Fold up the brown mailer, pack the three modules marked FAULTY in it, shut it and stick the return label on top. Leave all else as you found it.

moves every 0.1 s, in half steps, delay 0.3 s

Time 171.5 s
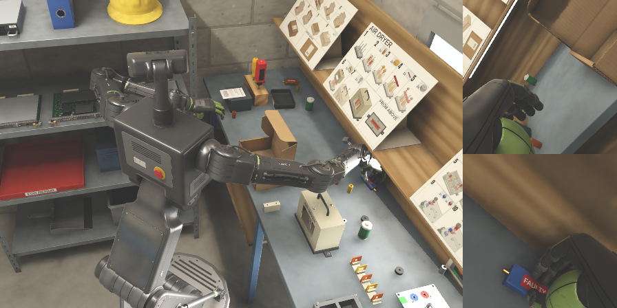C542 R661811567506600503593493536012t515534623i521562625m504561625r487559622l472562610e587746499 L496787625532589532408538488065t515493624i521413625m504413625r487413622l473411609e385741620

Rt501504499i500497499
Rt501503500i500499500
Rt501501500m500501500
R496512495t501500500i500501500
R496498495499500496500t500494501i500506501m500506501r500506501l500506501
R494486496500500494500t500484501i500515501m500514501r500517501l499514502
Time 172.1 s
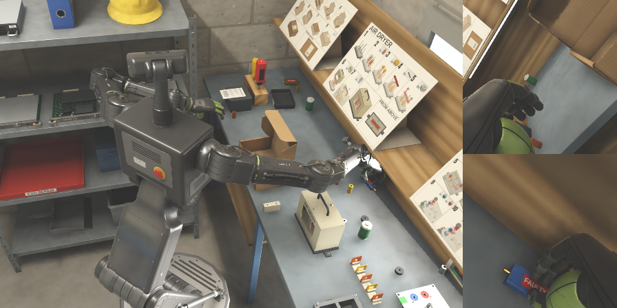C542 R661811567506600503593494536009t515536623i521559624m504559624r487556622l472559609e587746500 L496787625532589532408538488065t515493624i521413625m504413625r487413622l473411609e385741620

R496480495502500493500t500478501i500520501m500517501r500521500l500518501
R496484495t500483500i500515500m500515500r500514499l500515500
R495490498t500491500i500508500r500510499l501512499
hold
Rl501503499
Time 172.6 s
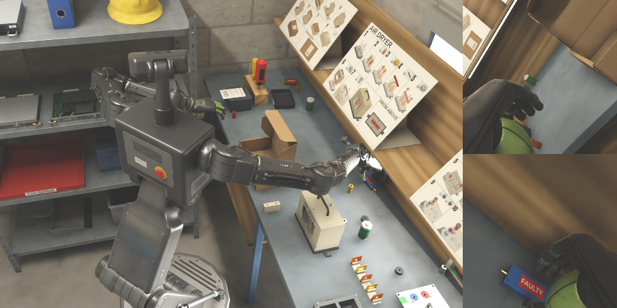C542 R661809566509599504593490536043t515518624i521576626m504576626r487575622l471575610e588745496 L497787625532589532408538488065t515493624i521413625m504413625r487413622l473411609e385741620

hold
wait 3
R497498499
R497502499498500501500
R498510501499500503500
R498518501498500507500
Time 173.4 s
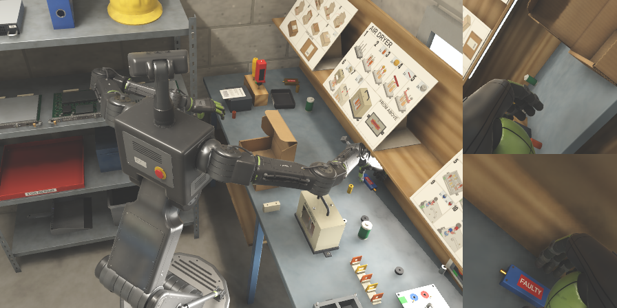C542 R661809566509599504593490536054t515512624i521581626m504581625r487581622l473584609e588745496 L497787625532589532408538488065t515493624i521413625m504413625r487413622l473411609e385741620

R498520501498500507500
R497512499
R497502499498500501500
hold
hold
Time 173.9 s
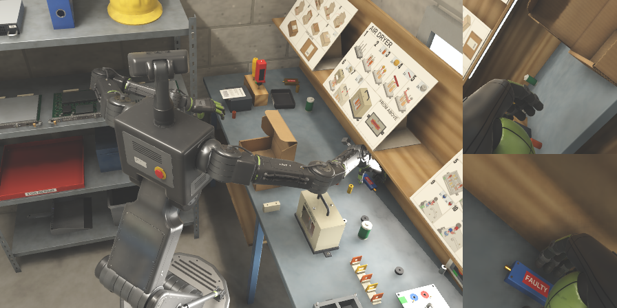C542 R661813566505600502593494536054t515512624i521581626m504581625r487582622l473584609e587746499 L497787625532589532408538488065t515493624i521413625m504413625r487413622l473411609e385741620

hold
hold
R499496498
hold
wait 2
Rt500513500i500488500m500488500r500488500l500488500
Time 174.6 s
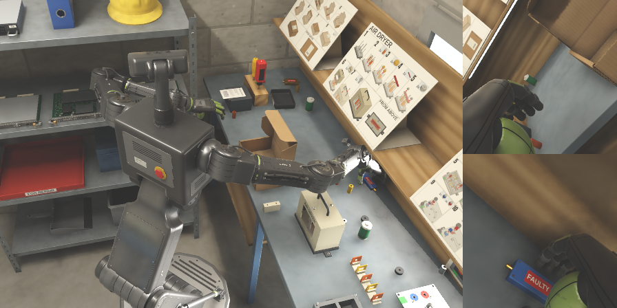C542 R661813566505600501593495536054t515512624i521581626m504581625r487582622l473584609e587747500 L497787625532589532408538488065t515493624i521413625m504413625r487413622l473411609e385741620

hold
Rt500512500i500487500m500488500r500488500l500489500
Rt500510500m500490500l500490500
Rt500503500i500493500m500495500r500494500l500495500
Rt500504499i500496499m500499499r500494500l500495500
Rt501514495i499492497m500498498l500497500
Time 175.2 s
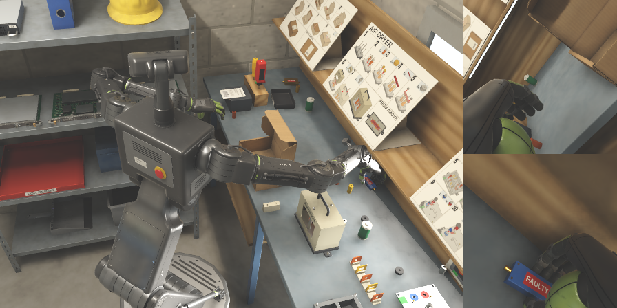C542 R661813566505600501593495536030t515524625i521569626m504570625r487569622l473572609e587747500 L497787625532589532408538488065t515493624i521413625m504413625r487413622l473411609e385741620

Rt502525492i499488496m500495498r500497499
Rt502526491i499487496m500495498r501496498
Rt502526492i500485496m500493498l500499500
Rt501525492
Ri500484495r500497499l500499500
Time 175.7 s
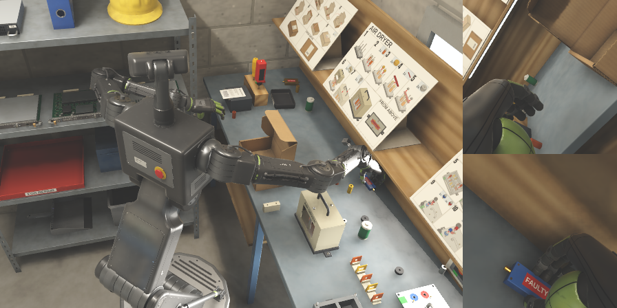C542 R661813566505600501593495536025t516526624i521566626m504566625r487565622l472563609e587747500 L497787625532589532408538488065t515493624i521413625m504413625r487413622l473411609e385741620

hold
hold
hold
hold
hold
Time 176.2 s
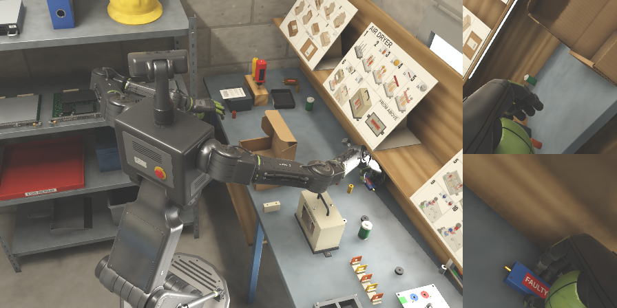C542 R661813566505600501593495536025t516527624i521566626m504566625r487564622l472562609e587747500 L497787625532589532408538488065t515493624i521413625m504413625r487413622l473411609e385741620

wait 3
R497482499505500490500
R495466498510500480500t499525491
R490460495512500474500e507484449
R482458498514498474500
R465454504517496481500
R448450508519496493500
R431444510521494505500
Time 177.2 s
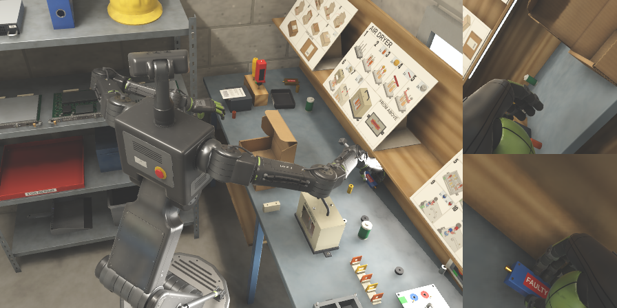C542 R661808566518598507592481536025t514527624i522566626m504567626r487563621l472562609e588745492 L497787625532589532408538488065t515493624i521413625m504413625r487413622l473411609e385741620

R419440512521492512500
R413440512519490512500
R410440511517488513500
R410442511515486512500
R413442512510484511500
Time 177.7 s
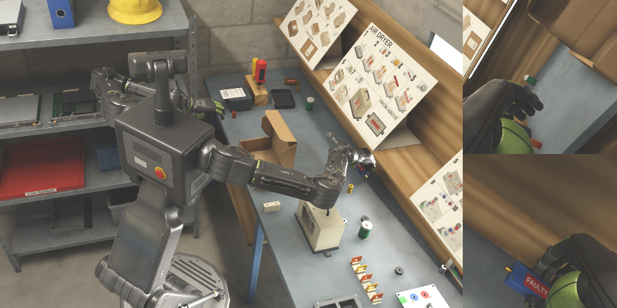C542 R646794569522594525589470535025t514527624i522566626m504567626r487563621l472562609e588740477 L497787625532589532408538488065t515493624i521413625m504413625r487413622l473411609e385741620

R413440512505482509500t502525492m501492497r500499500
R413440512503482508500
R411438513499480504500
R410440511495478504500e502480499
R412440510492476501500
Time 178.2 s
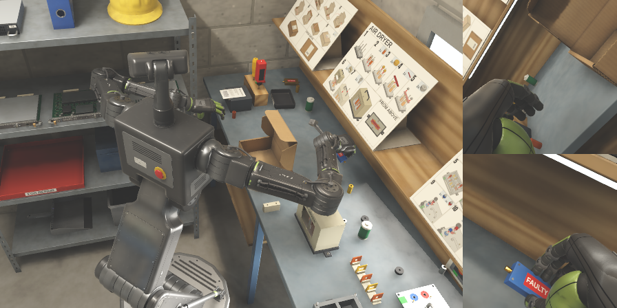C542 R622778573509592538586474544025t514527624i522566626m504567626r487563621l472562609e586735467 L497787625532589532408538488065t515493624i521413625m504413625r487413622l473411609e385741620

R411440513489476498500
R410442515484476497500
R408442516482476496500
R406444517480476492500
R407448519478478491500e515476582
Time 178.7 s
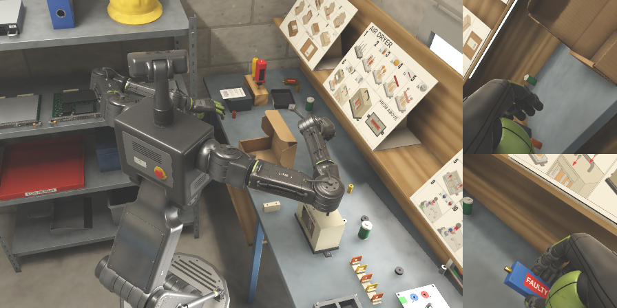C542 R597762576500594534576478562025t514527624i522566626m505567626r487564621l472562609e586731467 L497787625532589532408538488065t515493624i521413625m504413625r487413622l473411609e385741620

R404450522474480488500e508466599
R401456525474482486500
R397466526476486485500
R398476528477490485500t503525492m500492496
R399502528483494487500e468466618
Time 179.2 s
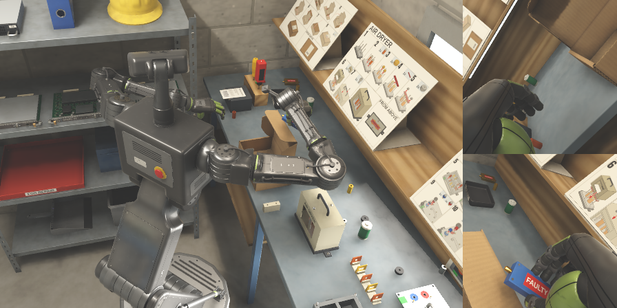C542 R572748580502599514559487580025t514527624i522566626m505567626r487564621l472562609e590725487 L497787625532589532408538488065t515493624i521413625m504413625r487413622l473411609e385741620

R401524527490498491500e464466600
R413548519501498497500e470486570
R424566508510498505500e483520547
R439578496517494511500e497548520
R452588492520490514500e504562501
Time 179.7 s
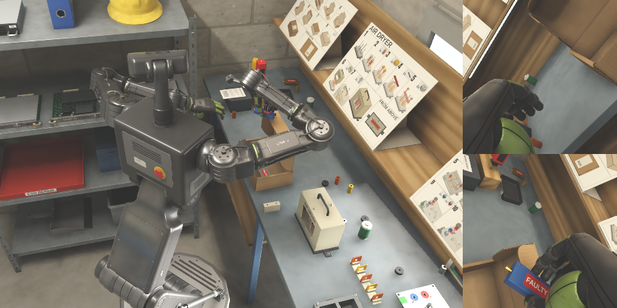C542 R545746588515599496551496586025t515527624i522566626m504567625r487563621l472562609e583715519 L496787625532589532408538487065t515493624i521413625m504413625r487413622l473411609e385741620

R468596488518486515500
R487596488517486513500
R519590495511492500500e513576455
R550578503502498489500e509550461
R571560513493506479500
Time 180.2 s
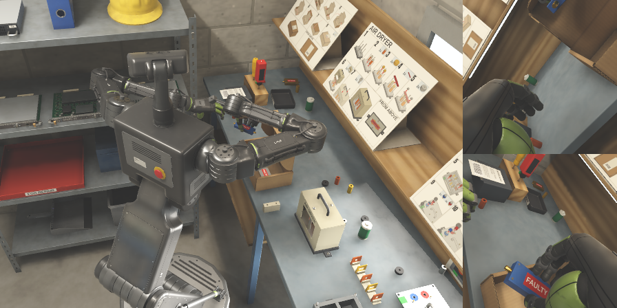C542 R529769589506599511545488588025t515527624i522566626m504567625r487563621l472562609e582727524 L496787625532589532408538488065t515493624i521413625m504413625r487413622l473411609e385741620

R573538519489512476500
R545518513492510484500
hold
hold
R499496496
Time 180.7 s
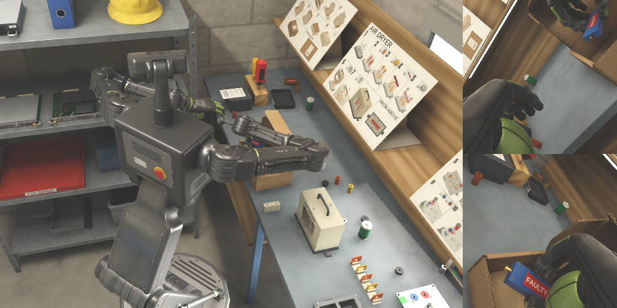C542 R542789591516598510544483588025t515527624i522566626m504567625r487563621l472562609e584739517 L496787625532589532408538488065t515493624i521413625m504413625r487413622l473411609e385741620

hold
hold
R501498497
R501500497
hold
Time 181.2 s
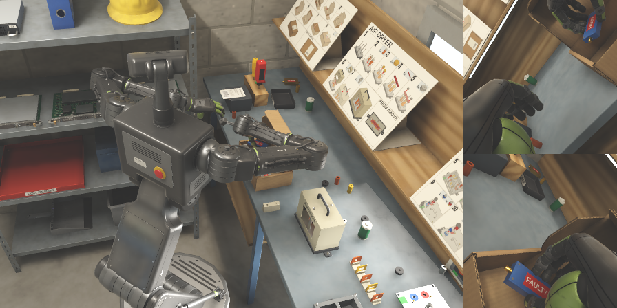C542 R544789592519598509546483587025t515527624i522566626m504567625r487563621l472562609e584739517 L496787625532589532408538488065t515493624i521413625m504413625r487413622l473411609e385741620

hold
hold
R504534501496498512500
R508570504494496524500
R509580501495496523500e501530474
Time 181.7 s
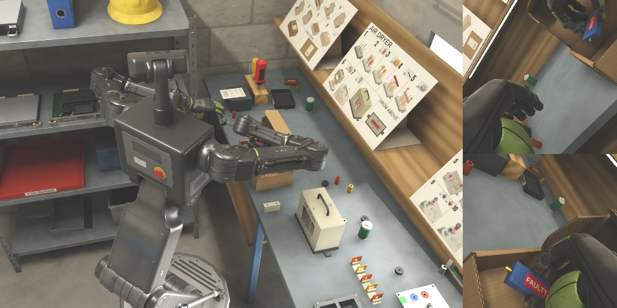C542 R545790592519598509546483587025t515527624i522566626m504567625r487563621l472562609e584739517 L496787625532589532408538488065t515493624i521413625m504413625r487413622l473411609e385741620

R506574498497498516500e497526486
R501560497498500507500
R499542498499500503500
R499520498
hold
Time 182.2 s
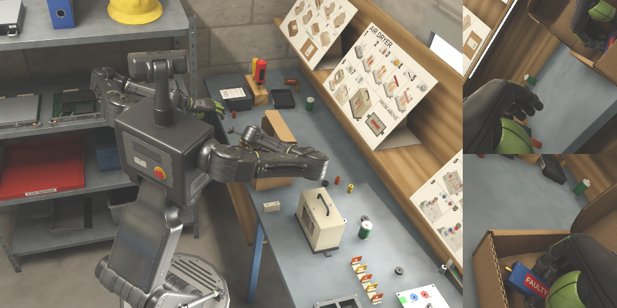C542 R546808592503600505545495589025t515527624i522566626m504567625r487563621l472562609e585745512 L497787625532589532408538488065t515493624i521413625m504413625r487413622l473411609e385741620

R499504496t503525492i498484495r500502501
hold
R501498497500500500500
hold
hold
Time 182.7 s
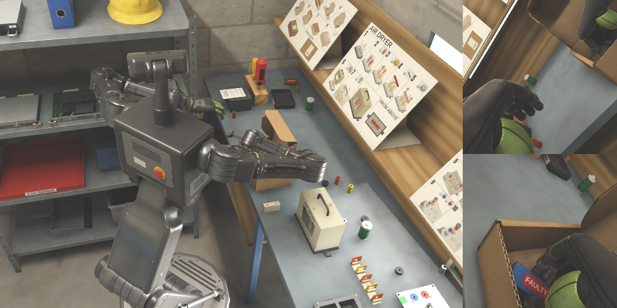C542 R545812592503600505545494589025t516527624i521566626m504566625r487563620l472562609e584748512 L496787625532589532408538487065t515493624i521413625m504413625r487413622l473411609e385741620

hold
R499496498t501525492m500493498r500499500
Rt501524492i500484495
Rt500512497i500492498m500497499
Rt501500500i500501500m501500500r500501500
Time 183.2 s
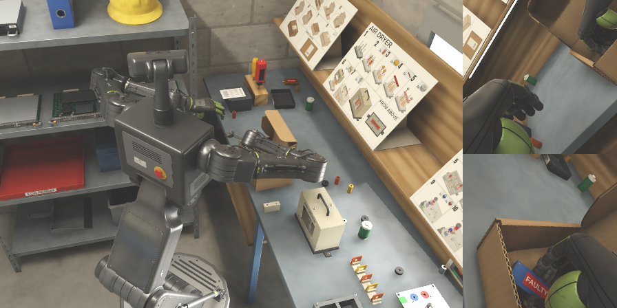C542 R546812592503600504545494589024t516527624i520566626m504566625r487565621l472562609e584748512 L496787625532589532408538488065t515493624i521413625m504413625r487413622l473411609e385741620

Rt500498500i500502500m500502500r500503500l500503500
Rt500496500i500504500m500504500r500505500l500505500
Rt500493500i500508500m500509500r500509500l500511500
Rt499494500i500506500m500506500l500511500
Rt499497500l500509500
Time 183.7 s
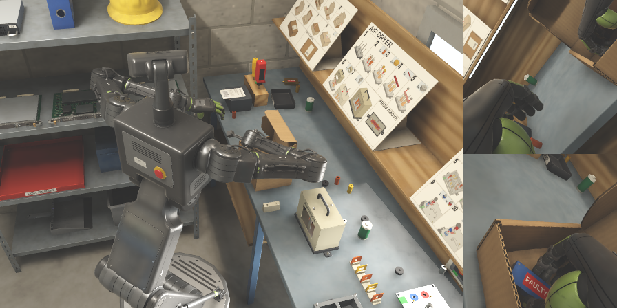C542 R545812592503600504545495589029t516524624i520569626m504568625r487566621l472564609e584748512 L496787625532589532408538488065t515493624i521413625m504413625r487413622l473411609e385741620

Ri501500499
hold
hold
hold
hold
R499482498
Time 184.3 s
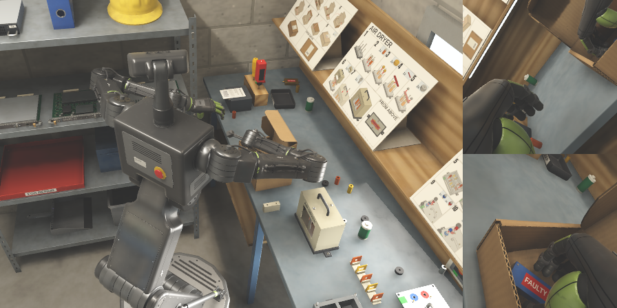C542 R545812592503600505545494589041t515519624i521574625m504575625r487574622l472577609e584748512 L496787625532589532408538487065t515493624i521413625m504413625r487413622l473411609e385741620

R499454498501500497500
R499432496504500492500 L494506496
R497422497503500486500e505464513 L487518492501502502500
R484420497505502483500e498462530 L476534487501504504500
R464426494505504485500 L466550482504504505500
R442434491502508493500 L459560481504504505500
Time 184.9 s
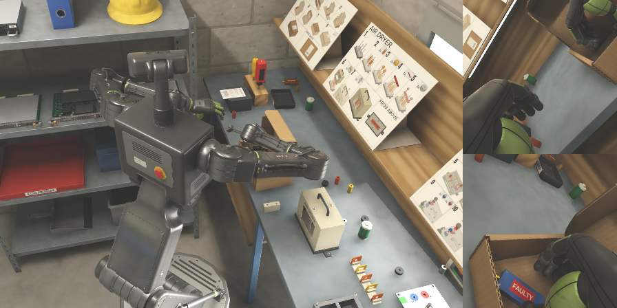C542 R546801592507600506545491589041t515519624i521575625m504575625r487574622l472577609e585745512 L496789625532589532408538488065t515493624i521413625m504413625r487413622l473411609e384742620

R421442488498512505500 L457560481503504503500
R426434484495510515500 L458560483503502503500
R449416482494506519500e486464533 L460560483503502501500
R482404481495500523500e506452494 L459560481504502499500
R516400479495496523500 L459560481506500498500
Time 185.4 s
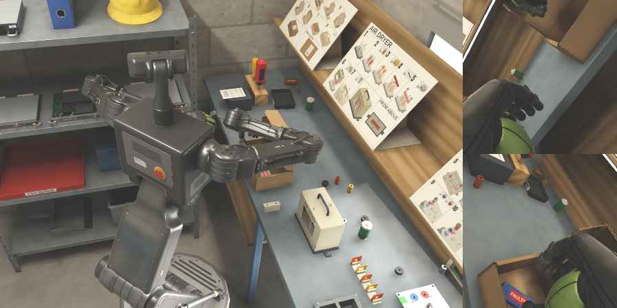C542 R531782590512599507550488586041t515519624i521575625m504575625r487574622l472577609e581738525 L486804621530589533406534492065t515493624i521413625m504413625r487413622l473411609e378746615

R545402477495496523500 L461560480506498498500
R563410475497496522500 L460562483505498496500e477522472
R575420473502496523500 L458560483505498496500
R582434468506498523500 L458560483505498496500
R592450460513502523500 L458562483504498494500
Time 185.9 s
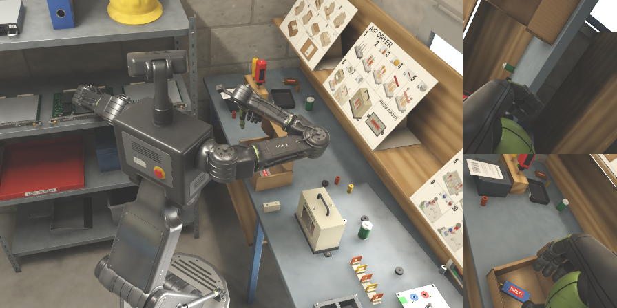C542 R533757585492600502551502586041t515519624i521575625m504575625r487574622l472577609e584728521 L474821616531588537407536494065t515493624i521413625m504413625r487413622l473411609e370753607

R600470453516508522500 L458562483506496494500
R600492447520514520500 L457560481506496494500
R596506442523516522500 L457560481506496494500
R590518436524518519500 L458560483506494494500
R586526433523522517500 L458560483506492494500
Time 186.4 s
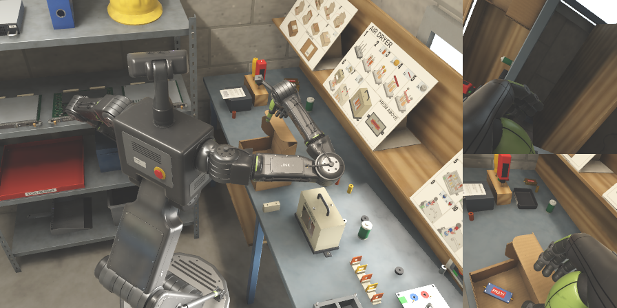C542 R556743575471595513552504585041t515519624i521575625m504575625r487574622l472577609e590728489 L462838612535584541409541493065t515493624i521413625m504413625r487413622l473411609e365760598

R580528427520526514500 L458560483505492492500e512532485
R573526420517528513500 L458562483505492492500
R564524413510530511500e428466405 L458562483505490492500
R556518408503532509500e427470422 L458562483504488492500
R546512409497532510500e433474437 L458562483506488494500
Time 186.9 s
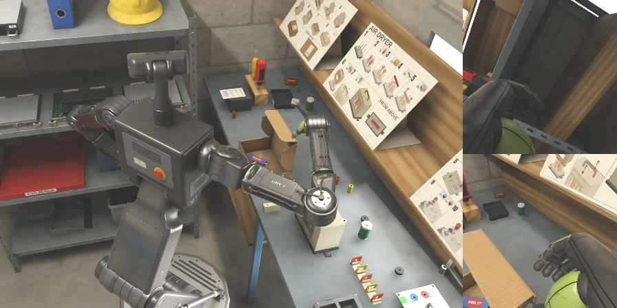C542 R580749558462584539568497573041t515519624i521575625m504575625r487574622l472577609e578725448 L451855608538579548413548490065t515493624i521413625m504413625r487413622l473411609e365768592

R536508411491532510500e437474450 L456562484506486494500
R527498416488534507500 L456562484505486492500
R521498422483534506500 L458564483505486492500
R514498433482532504500 L459562485506484494500
R511496441482532502500 L459562485507482495500
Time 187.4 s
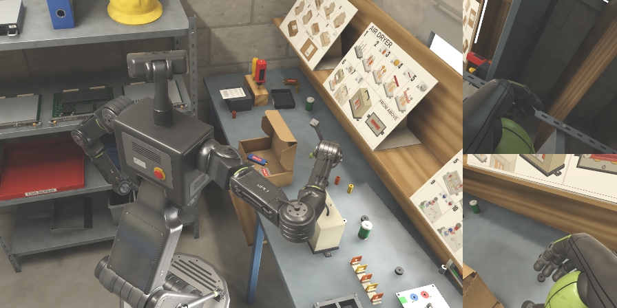C542 R594753533468580550587504549041t515519624i521575625m504575625r487574622l472577609e558716428 L439872604539573556419556484065t515493624i521413625m504413625r487413622l473411609e371781584

R509496448482532502500 L468548488505486496500
R507496455481532500500 L480528492504492499500
R505498462480532499500 L491512499
R502498470480530497500
R502498476480530497500
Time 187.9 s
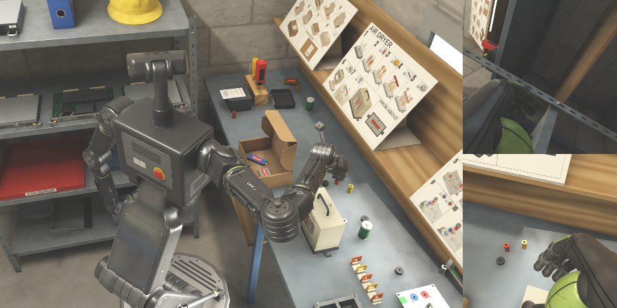C542 R598752515480587545598513518041t515519624i521575625m504575625r487574622l472577609e546708422 L429887600536567565425562477065t515493624i521413625m504413625r487413622l473411609e383796569

R501500480480530497500e513484512 L499500503
R502502482480530497500e519484517
R501502485480530499500
R499502485478530499500
R500502487478530499500
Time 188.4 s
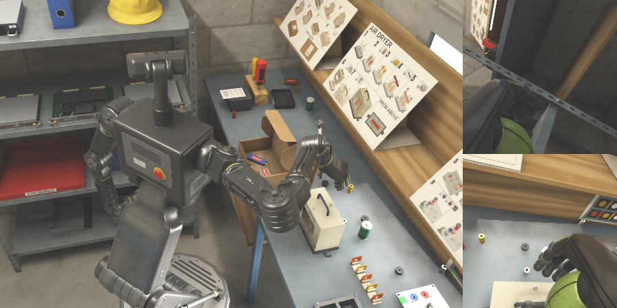C542 R599753506494595531598510486041t515519624i521575625m504575625r487574622l472577609e545701424 L428888600535567566425562477065t515493624i521413625m504413625r487413622l473411609e385797567

R501502491479530501500
R501502491479530501500
R501502491480530503500
R501502491480530503500
R500502494484522504500e531494533
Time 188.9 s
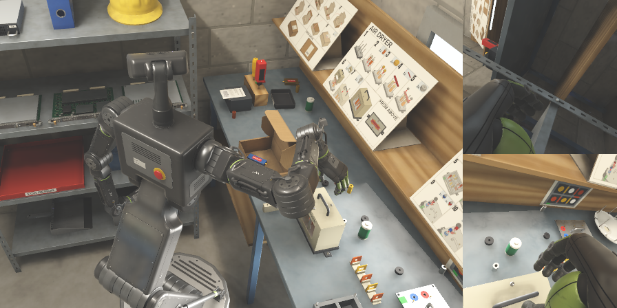C542 R599754501501599512590504457041t515519624i521575625m504575625r487574622l472577609e554696431 L428888600535567566425562477065t515493624i521413625m504413625r487413622l473411609e385797567

R499500498492510501500
hold
R498498501500500500500
hold
hold
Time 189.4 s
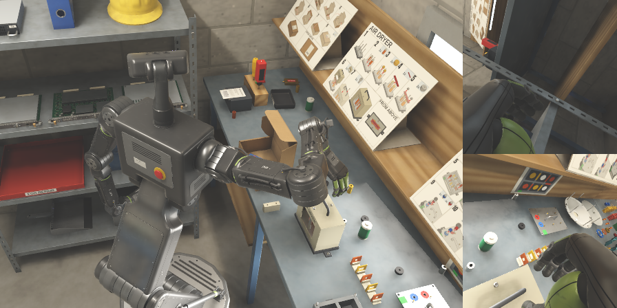C542 R600755498501600499580499440041t515519624i521575625m504575625r487574622l472577609e563695440 L429888600535567565425562477065t515493624i521413625m504413625r487413622l473411609e385797567

L499500503
R500500506 L499502504
hold
hold
hold
B500500501
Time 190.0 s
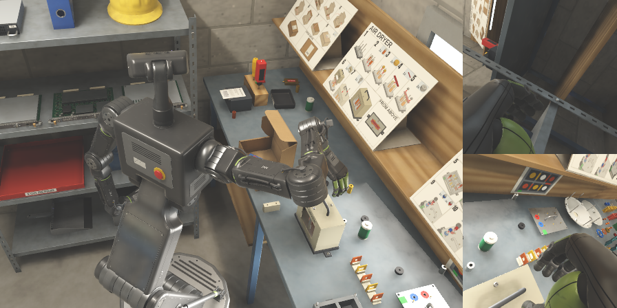C542 R599755498500600499580499440041t515519624i521575625m504575625r487574622l472577609e563695440 L428888600535567566425562477065t515493624i521413625m504413625r487413622l473411609e385797567

B502500505
R499498503 B506500514
B511500524
B514501533
B518501541
B521501549
